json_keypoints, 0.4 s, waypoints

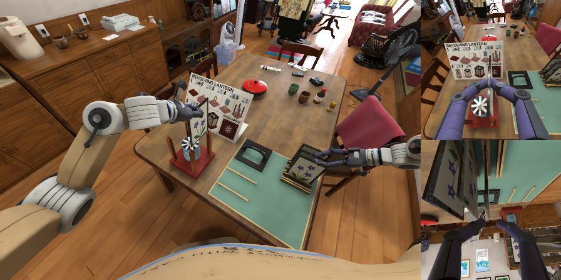R 377 -512 933, 48 60 -64, -71 70 12, 18, tips 0 -18 146, 0 17 146. L 528 -36 1133, 64 -53 -56, -65 -76 -3, 0, tips 0 5 145, 0 -9 146. Base. Head -9 51. Camera 90 -16 1505, 62 -10 -78, -16 -99 0
{"right": {"points": [319.3, -584.2, 1010.4, 390.7, -525.8, 931.3, 363.6, -499.2, 935.7], "thumb": [0.0, -17.6, 146.2], "index": [0.0, 17.3, 146.4]}, "left": {"points": [451.7, 27.4, 1200.6, 521.7, -43.5, 1133.0, 534.7, -28.4, 1133.6], "thumb": [0.0, 4.6, 145.1], "index": [0.0, -9.0, 145.7]}, "base": [0.0, 0.0, 0.000], "head": [-0.158, 0.891]}

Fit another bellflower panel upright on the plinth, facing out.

{"right": {"points": [303.7, -589.5, 1003.5, 379.1, -534.4, 925.9, 350.7, -508.4, 926.2], "index": [0.0, 17.5, 147.1]}, "left": {"points": [452.3, 27.2, 1198.8, 522.4, -43.7, 1131.3, 535.5, -28.5, 1131.9], "thumb": [0.0, -22.3, 126.9], "index": [0.0, 30.3, 117.5]}, "base": [-0.1, -0.2, 0.000], "head": [-0.159, 0.892]}
